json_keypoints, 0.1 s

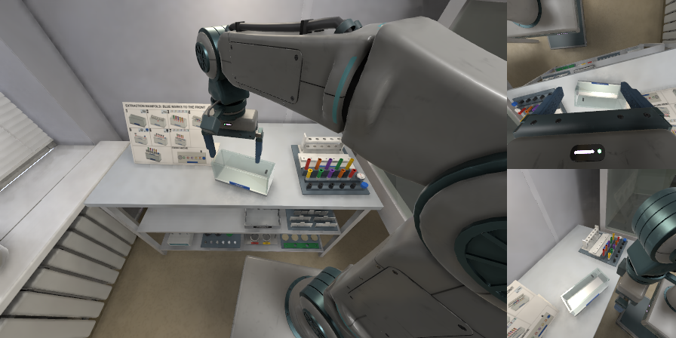R 313 268 341, 0 0 -100, 0 100 0, 110. Base. Camera 2 164 640, 67 12 -74, 17 -98 0
{"arm": {"points": [312.5, 268.5, 460.9, 312.5, 203.4, 340.9, 312.6, 333.4, 340.8]}, "base": [0.0, 0.0, 0.000]}

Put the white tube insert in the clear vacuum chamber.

{"arm": {"points": [316.8, 264.3, 461.3, 316.8, 199.2, 341.3, 316.8, 329.2, 341.3]}}
